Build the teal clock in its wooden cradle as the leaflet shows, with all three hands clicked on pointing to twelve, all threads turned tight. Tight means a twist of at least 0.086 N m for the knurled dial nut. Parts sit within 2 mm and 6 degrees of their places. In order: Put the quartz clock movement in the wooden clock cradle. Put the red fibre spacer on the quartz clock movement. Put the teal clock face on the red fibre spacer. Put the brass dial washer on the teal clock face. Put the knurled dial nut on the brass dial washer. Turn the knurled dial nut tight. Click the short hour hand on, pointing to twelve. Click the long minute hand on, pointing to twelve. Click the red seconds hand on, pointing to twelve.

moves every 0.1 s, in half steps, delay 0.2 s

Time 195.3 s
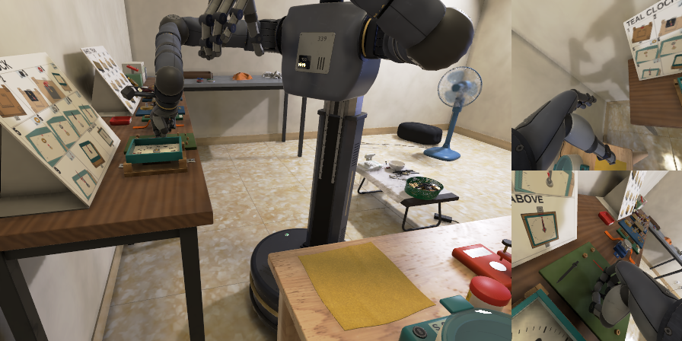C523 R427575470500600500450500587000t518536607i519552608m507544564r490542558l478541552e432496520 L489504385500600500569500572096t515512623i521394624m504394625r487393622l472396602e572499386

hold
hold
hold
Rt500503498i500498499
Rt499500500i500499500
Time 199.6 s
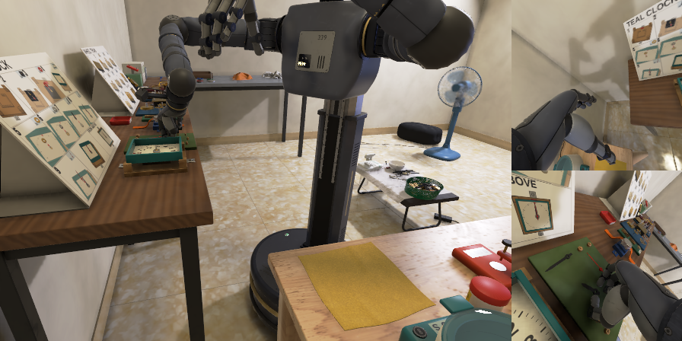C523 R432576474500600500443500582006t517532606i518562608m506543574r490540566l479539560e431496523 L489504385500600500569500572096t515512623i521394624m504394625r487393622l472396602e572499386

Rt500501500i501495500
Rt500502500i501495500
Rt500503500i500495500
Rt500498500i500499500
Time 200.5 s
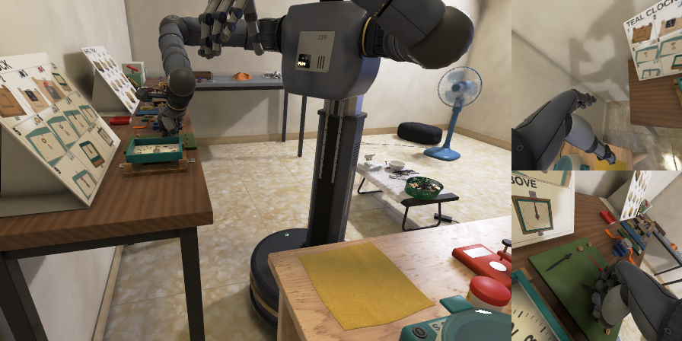C523 R432576474500600500443500582001t518534606i519557607m507544573r490540565l479539559e431496523 L489504385500600500569500572096t515512623i521394624m504394625r487393622l472396602e572499386

R500472500t500504498i501495498m500500498r500501498
R500470500t501505498m500500497r500500497l500501498
R500474500m500500497r500500497l500501498e502478498
R500478500m500500497l500501498e502476500
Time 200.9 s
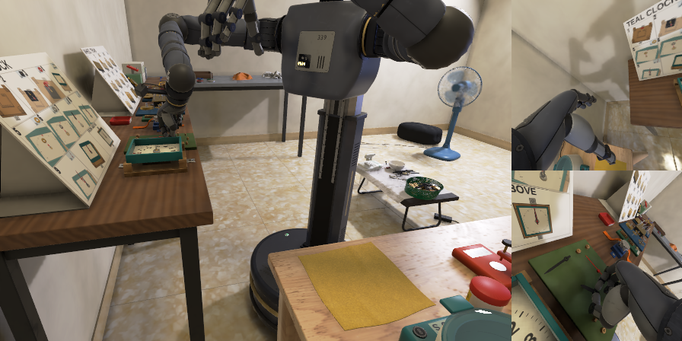C523 R432572474500600500443500582000t517534606i519556608m507543570r490541562l478540556e431493524 L489504385500600500569500572096t515512623i521394624m504394625r487393622l472396602e572499386

R500486500m500500497r500501498l500501498e502488496
Rm500501498e500496500
hold
Rm500501499r499501499
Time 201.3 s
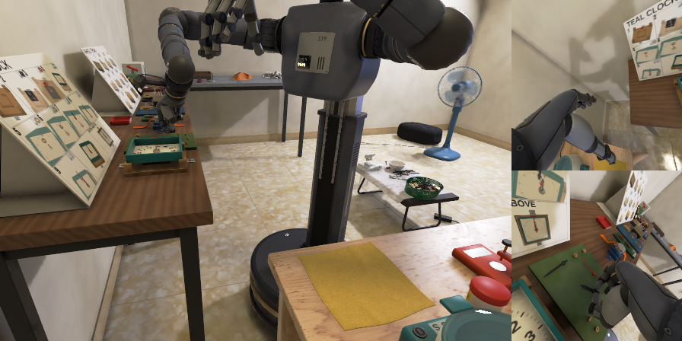C523 R432568474500600500443500582000t517534606i519556608m507544565r490541559l478542553e431490524 L489504385500600500569500572096t515512623i521394624m504394625r487393622l472396602e572499386

hold
hold
R500486496500508500500
R501472488500516500500e508478483
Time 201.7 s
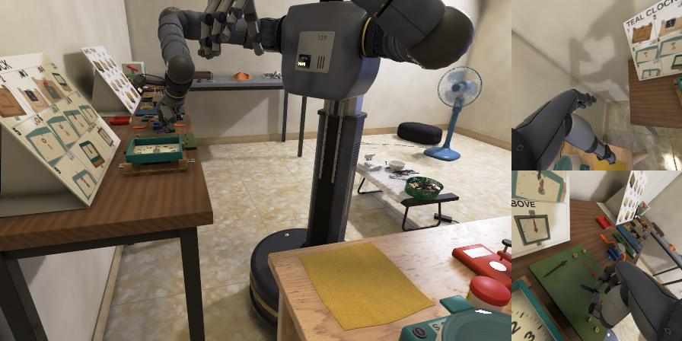C523 R432568474500600500443500582001t518534606i519556608m507545564r490542558l478542552e431490524 L489504385500600500569500572096t515512623i521394624m504394625r487393622l472396602e572499386

R503470464502522500500e516472459
R507474438502526500500e524482436
R509484418500526500500r500501499l501500499e535484415
R510494409500526500500t501506497i501494497m500500499e544494407
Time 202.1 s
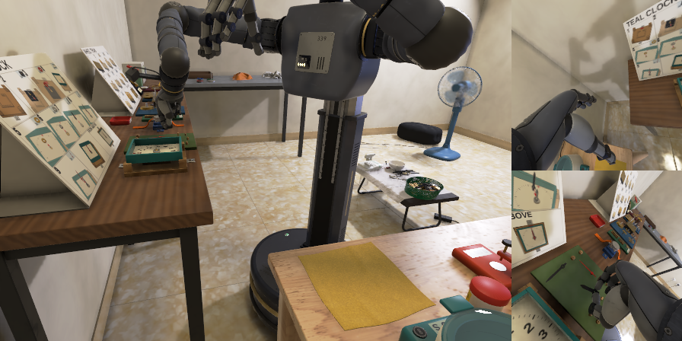C523 R433562467500600500456500590001t518534606i519556608m507545564r490542558l478542552e434486516 L489504385500600500569500572096t515512623i521394624m504394625r487393622l472396602e572499386

R508498406500528500500t501507497i501493496r500501499
R508500410500528500500t501508496l500500499
R507502422498524500500t501509496i502492495r500500499
R507504436498520500500t501510495i502491495
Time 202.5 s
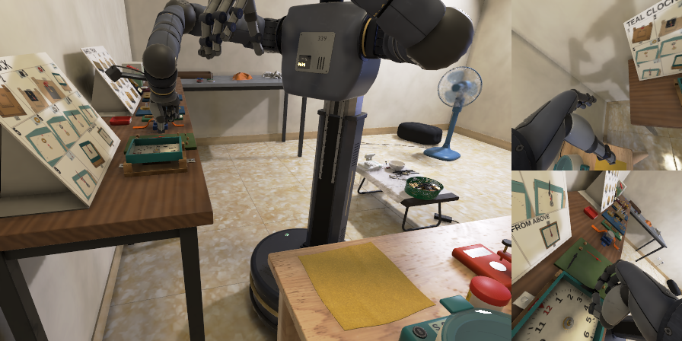C523 R434561449500600501473499596001t517534606i519556608m507545563r490543557l479542552e442486501 L489504385500600500569500572096t515512623i521394624m504394625r487393622l472396602e572499386

R503510460498516502500
R502516480500510502500
R499512492t502508496i501492495m500500499
R498504498498502500500t502505498i500495497
